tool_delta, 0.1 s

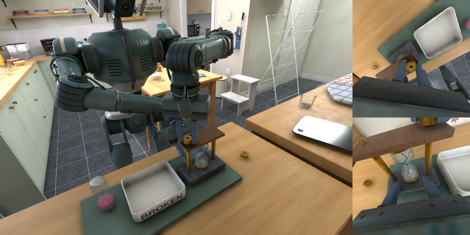R 37 391 431, 43 54 -72, -86 0 -51, 60. L 12 279 379, 0 100 0, -96 0 30, 26. Base. Camera 437, -3 49 87, 100 7 0

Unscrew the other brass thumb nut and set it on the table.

R494500503500498501500 L500500501500500485497
